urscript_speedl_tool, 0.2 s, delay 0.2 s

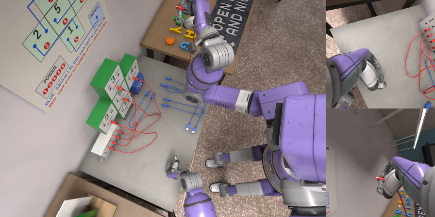R 48 482 536, -65 42 64, 28 -64 71, 1, tips 18 37 106, 18 60 108, 7 44 63, -10 43 57. L 34 1025 112, -8 56 82, 44 -72 53, 12, tips 17 -28 107, 17 -66 108, 6 -44 74, -10 -40 66. Base. Camera 1094, -1 93 36, 100 1 0

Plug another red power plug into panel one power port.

speedl(in_tool([0.000, 0.000, 0.000, 0.00, 0.00, 0.00]), a=5) # right
rq_move(255) # right
set_thumb([0.000, 0.000, 0.000]) # right
set_index([0.000, 0.000, 0.000]) # right
set_middle([0.000, 0.000, 0.000]) # right
set_ring([0.000, 0.000, 0.000]) # right
speedl(in_tool([0.000, 0.000, 0.000, 0.00, 0.00, 0.00]), a=5) # left
rq_move(223) # left
set_thumb([0.000, 0.000, 0.000]) # left
set_index([0.000, 0.000, 0.000]) # left
set_middle([0.000, 0.000, 0.000]) # left
set_ring([0.000, 0.000, 0.000]) # left
set_base([0.000, 0.000, 0.00])
